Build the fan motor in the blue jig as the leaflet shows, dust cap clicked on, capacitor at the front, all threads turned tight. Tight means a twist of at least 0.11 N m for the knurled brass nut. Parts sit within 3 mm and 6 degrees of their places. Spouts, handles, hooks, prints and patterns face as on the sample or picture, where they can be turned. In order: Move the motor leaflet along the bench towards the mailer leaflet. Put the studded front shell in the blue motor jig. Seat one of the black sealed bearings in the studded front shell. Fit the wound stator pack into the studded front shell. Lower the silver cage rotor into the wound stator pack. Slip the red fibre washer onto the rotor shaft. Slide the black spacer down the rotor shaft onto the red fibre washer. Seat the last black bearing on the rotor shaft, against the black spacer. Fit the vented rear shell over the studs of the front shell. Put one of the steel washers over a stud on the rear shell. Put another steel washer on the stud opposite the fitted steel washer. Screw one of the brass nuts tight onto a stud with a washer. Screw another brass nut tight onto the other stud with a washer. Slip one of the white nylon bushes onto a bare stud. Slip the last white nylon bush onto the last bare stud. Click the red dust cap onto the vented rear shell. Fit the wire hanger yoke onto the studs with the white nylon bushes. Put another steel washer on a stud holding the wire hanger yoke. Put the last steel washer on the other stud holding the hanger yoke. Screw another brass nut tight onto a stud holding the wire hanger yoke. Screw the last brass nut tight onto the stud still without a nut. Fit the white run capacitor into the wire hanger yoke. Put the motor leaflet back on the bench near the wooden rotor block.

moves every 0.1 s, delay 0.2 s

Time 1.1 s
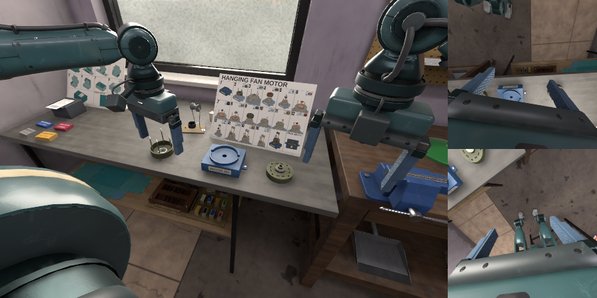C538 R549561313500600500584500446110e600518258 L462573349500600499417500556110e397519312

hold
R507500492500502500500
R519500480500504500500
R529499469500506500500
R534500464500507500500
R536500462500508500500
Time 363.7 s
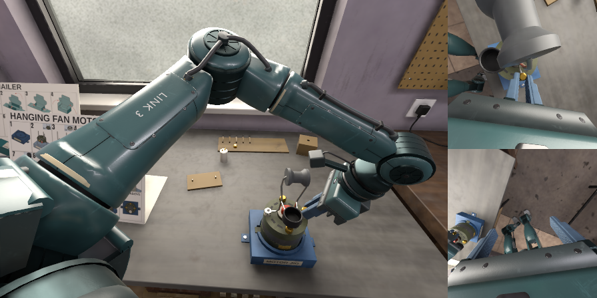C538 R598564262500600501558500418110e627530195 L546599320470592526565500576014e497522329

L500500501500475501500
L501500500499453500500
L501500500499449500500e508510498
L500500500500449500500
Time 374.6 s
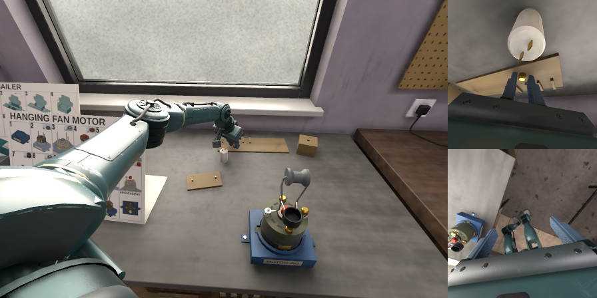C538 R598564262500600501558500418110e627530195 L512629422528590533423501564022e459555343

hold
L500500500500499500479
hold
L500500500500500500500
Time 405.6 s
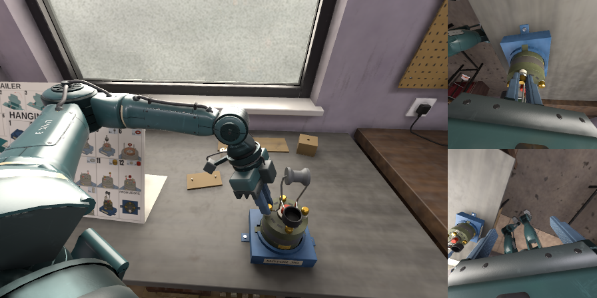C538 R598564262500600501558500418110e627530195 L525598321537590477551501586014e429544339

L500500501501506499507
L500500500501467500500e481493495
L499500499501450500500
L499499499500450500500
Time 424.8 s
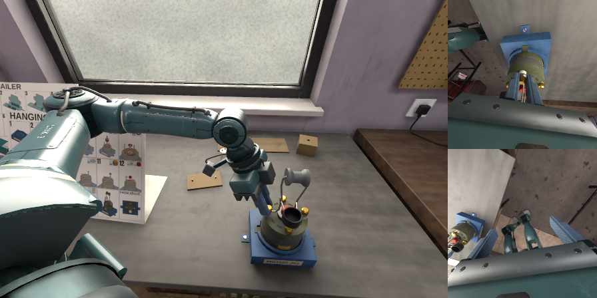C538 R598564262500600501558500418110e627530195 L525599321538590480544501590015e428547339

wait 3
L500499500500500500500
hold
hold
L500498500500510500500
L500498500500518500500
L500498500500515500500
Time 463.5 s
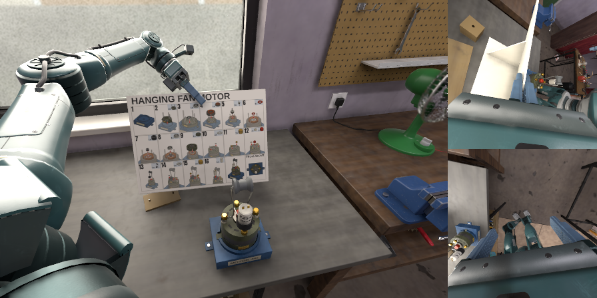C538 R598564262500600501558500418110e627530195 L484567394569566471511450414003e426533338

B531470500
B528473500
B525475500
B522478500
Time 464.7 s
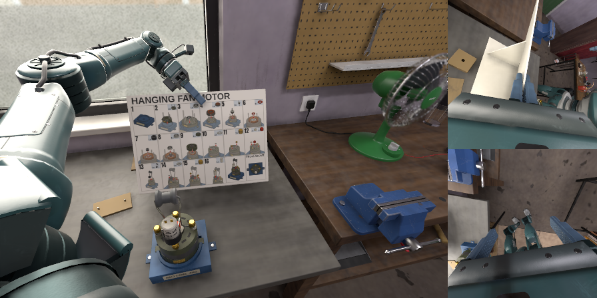C538 R598564262500600501558500418110e627530195 L484567394569566471511450414003e426533338

hold
hold
hold
hold
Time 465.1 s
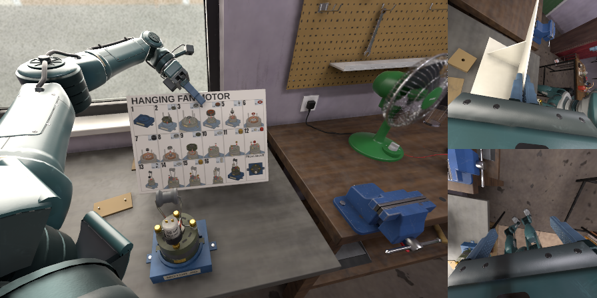C538 R598564262500600501558500418110e627530195 L484567394569566471511450414003e427533338

L499512498
L498525496
L497534496
L499533498
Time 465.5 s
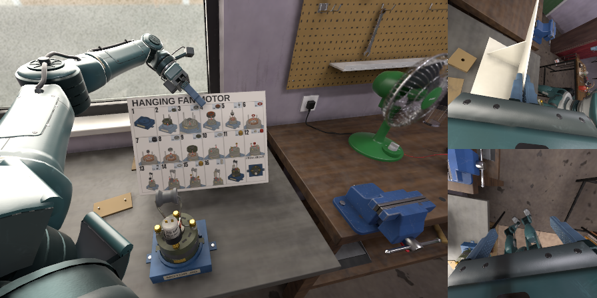C538 R598564262500600501558500418110e627530195 L484570394569566471511450414003e426534338

L500526499
L500516500
L500510500
L500508499e500507501
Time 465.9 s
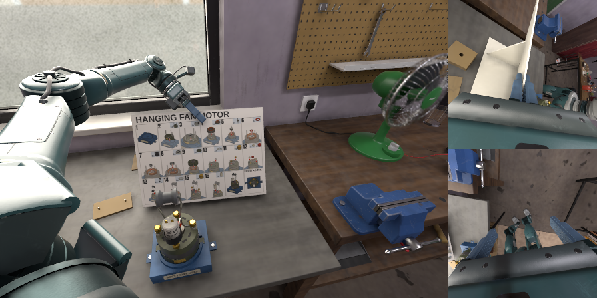C538 R598564262500600501558500418110e627530195 L484582393569566471511450414003e424539337

L500504499e499507500
L499501500
hold
hold
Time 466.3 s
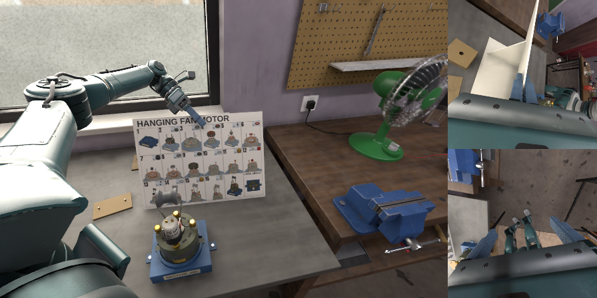C538 R598564262500600501558500418110e627530195 L484585393569566471511450414003e424542337

hold
hold
L500499499
hold
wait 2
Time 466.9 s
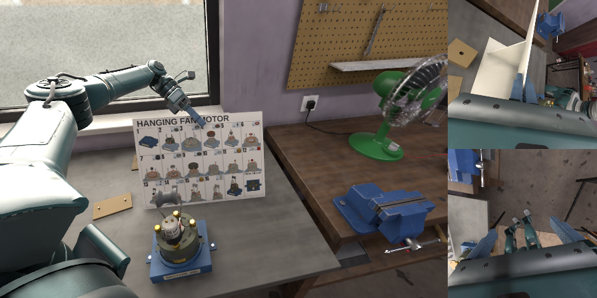C538 R598564262500600501558500418110e627530195 L484585393569566471511450414003e424542338

L500499499500500500522
hold
hold
hold
hold
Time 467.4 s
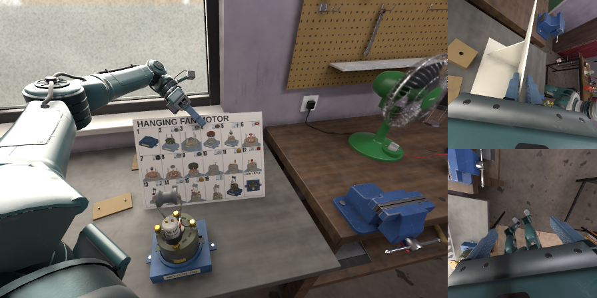C538 R598564262500600501558500418110e627530195 L484585393569566471511450414020e424542337

hold
L499495503
L499485509
L499477514
L499475515
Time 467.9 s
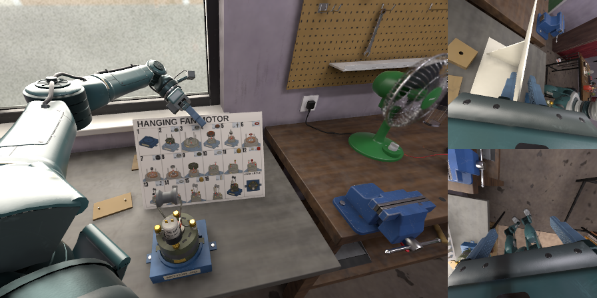C538 R598564262500600501558500418110e627530195 L484585393569566471511450414025e425542338

L499480511
L499490505
hold
hold
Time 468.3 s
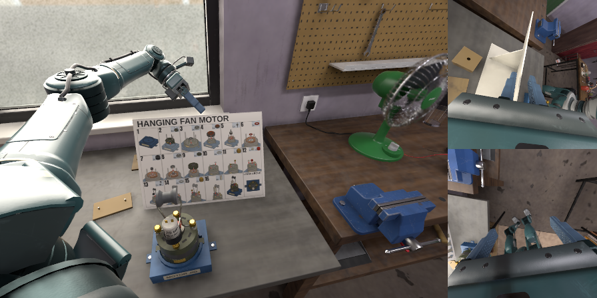C538 R598564262500600501558500418110e627530195 L483575399569566471511450414025e433539341

hold
hold
hold
L500501501
hold
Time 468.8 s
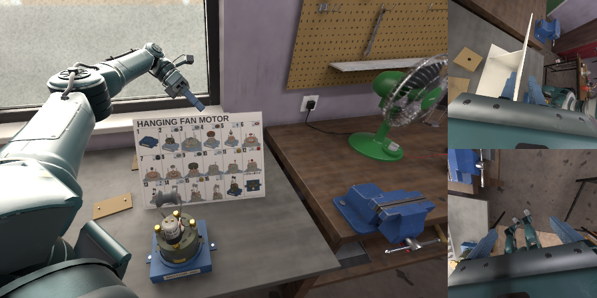C538 R598564262500600501558500418110e627530195 L483575399569566471511450414025e434539341

hold
hold
L500493500
L500486498
L502479489
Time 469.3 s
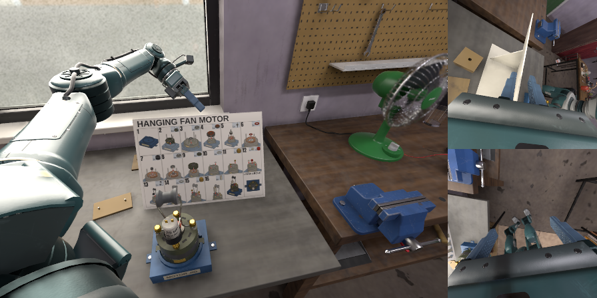C538 R598564262500600501558500418110e627530195 L483575399569566471511450414025e434539341

L504477478500500500540
L505477471500500500540
L505481471500500500540e469492486
L504489481500500500540
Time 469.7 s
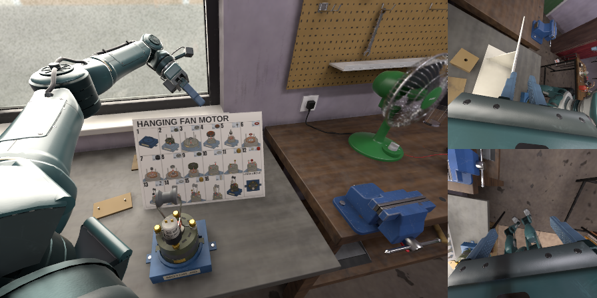C538 R598564262500600501558500418110e627530195 L484567395569566471511450414028e427536338

L502496492500500500534
hold
hold
hold
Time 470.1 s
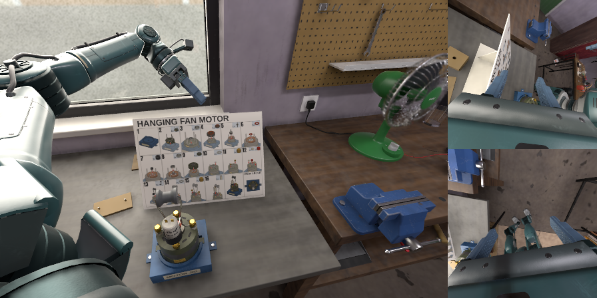C538 R598564262500600501558500418110e627530195 L485562387569567471512451414064e418534334

hold
hold
hold
hold
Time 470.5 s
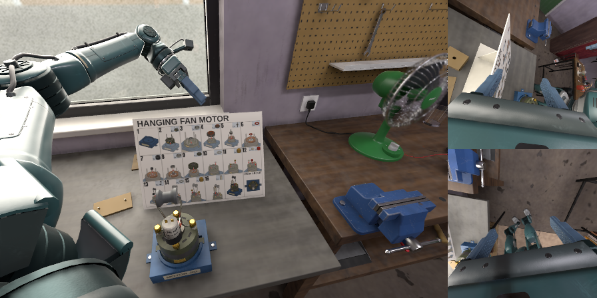C538 R598564262500600501558500418110e627530195 L485562387569566471512451414080e418534334

hold
hold
hold
hold
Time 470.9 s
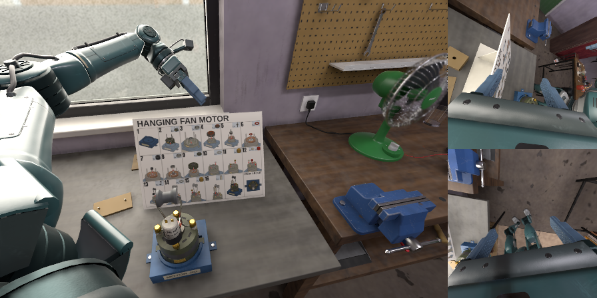C538 R598564262500600501558500418110e627530195 L485562387569566471512451414080e418534334

hold
hold
hold
hold
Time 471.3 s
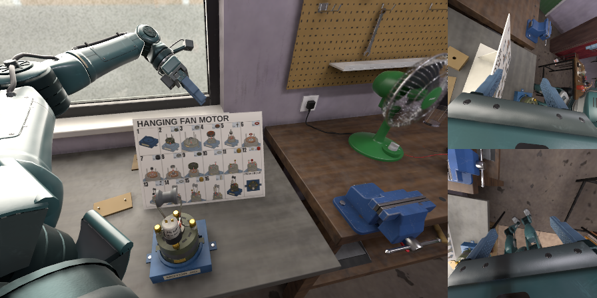C538 R598564262500600501558500418110e627530195 L485562387569566471512451414080e418534334

done
